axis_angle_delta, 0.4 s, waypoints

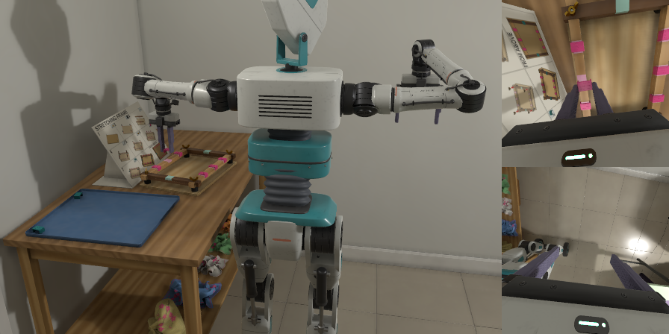R 310 -430 1077, 0 0 -100, 0 -100 0, 128. L 392 603 874, 0 0 -100, -16 -99 0, 33. Base. Camera -1553 -242 1623, 90 22 -38, 22 -97 -3

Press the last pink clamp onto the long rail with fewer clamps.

right position: -0.1 0.0 0.0
left position: 1.0 0.4 0.0; rotation: 0.12 -0.49 -0.86 1.5; gripper: 0.0
base: 0.0 0.0 0.0
